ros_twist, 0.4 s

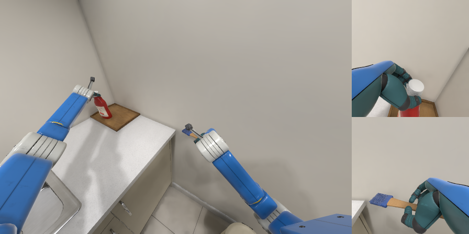R 524 -136 1041, 47 32 -82, 58 -82 1, 4, tips 18 33 107, 18 60 108, 6 45 63. L 871 479 1108, 80 -17 -57, -20 -98 0, 32, tips 15 -23 124, 20 -71 126, 4 -69 125. Base. Head -3 38. Camera 141 -3 1479, 79 -4 -62, -5 -100 0

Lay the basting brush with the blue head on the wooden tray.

right_twist: {linear: {x: 0.000, y: 0.000, z: 0.000}, angular: {x: 0.00, y: 0.00, z: 0.00}}
right_gripper: {position: 0.000}
right_thumb: {thumb_x: -0.001, thumb_y: 0.002, thumb_z: -0.003}
right_index: {index_x: 0.000, index_y: 0.000, index_z: 0.000}
right_middle: {middle_x: 0.000, middle_y: 0.000, middle_z: -0.003}
left_twist: {linear: {x: 0.022, y: -0.017, z: -0.001}, angular: {x: 0.12, y: 0.13, z: 0.00}}
left_gripper: {position: 0.017}
left_thumb: {thumb_x: 0.000, thumb_y: 0.000, thumb_z: 0.000}
left_index: {index_x: 0.000, index_y: 0.000, index_z: 0.000}
left_middle: {middle_x: 0.000, middle_y: 0.000, middle_z: 0.000}
cmd_vel: {linear: {x: 0.000, y: 0.000}, angular: {z: 0.000}}
head: {pan: 0.00, tilt: 0.00}
